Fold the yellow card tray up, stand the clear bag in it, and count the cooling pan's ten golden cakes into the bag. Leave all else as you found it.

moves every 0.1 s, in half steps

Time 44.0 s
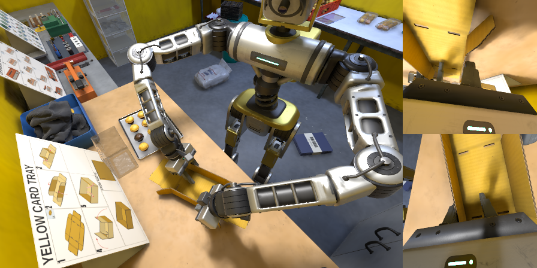C552 R487670331545586477453500411044e443591405 L491663297454586521454497411000e585594295

L538546438
L554530466504500496500
L571512493513500493500
L566502525512500495500
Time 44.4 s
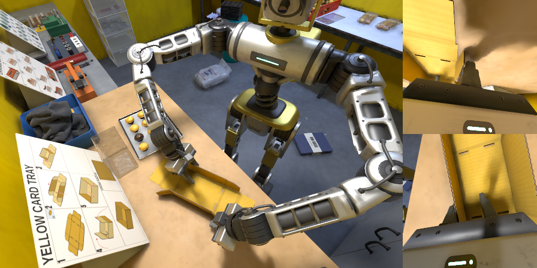C552 R487670331545586477453500411044e443591405 L504669289456586524454501411000e593598294

L551502550508500497500
L522504560502500498500e528482498
L498504556496500502500
L481502547488500505500
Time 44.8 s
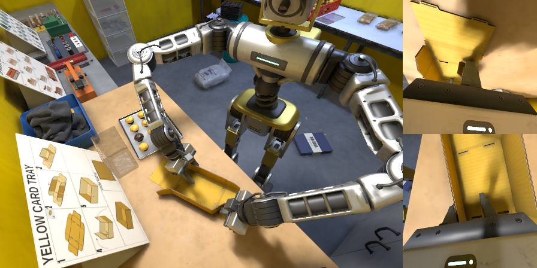C552 R487670331545586477453501411044e443591405 L510669300456586525454502411000e601595293

L469502536479500509500
L462500525479502511500
L461500513483502509500
L462500501487500507500
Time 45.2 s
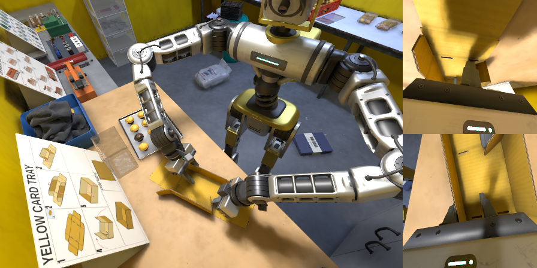C552 R487670331545586477453500411044e443591405 L503669306450586513454486412000e596592293

L464500492492500505500
L471500488
L479502489498500502500
L489502489
